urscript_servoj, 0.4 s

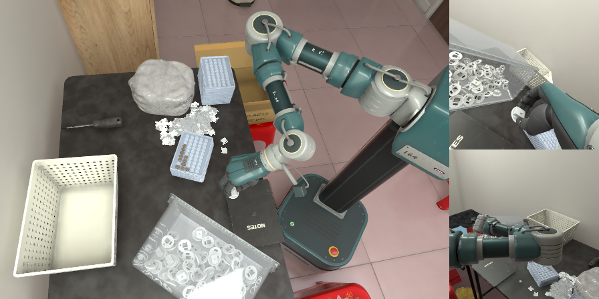R joints 80 89 -93 140 32 -87 98, 411 -356 165, 14 -13 -98, 73 -66 19, 14, tips 14 31 125, 24 60 126, 7 59 124, -10 43 56, -22 42 51. Torso joints 611. Camera 731 -259 949, -45 -21 -87, -56 82 10
servoj([1.3929, 1.5577, -1.6155, 2.4409, 0.5600, -1.5222, 1.7094])
rq_move(218)
set_thumb([0.014, 0.031, 0.125])
set_index([0.024, 0.060, 0.126])
set_middle([0.007, 0.059, 0.124])
set_ring([-0.010, 0.043, 0.056])
set_little([-0.022, 0.042, 0.051])
set_torso([0.611])

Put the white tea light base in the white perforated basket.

servoj([1.4534, 1.7569, -1.6039, 2.3229, 0.4939, -1.3088, 1.5353])
rq_move(255)
set_thumb([0.017, 0.050, 0.119])
set_index([0.022, 0.050, 0.123])
set_middle([0.006, 0.053, 0.122])
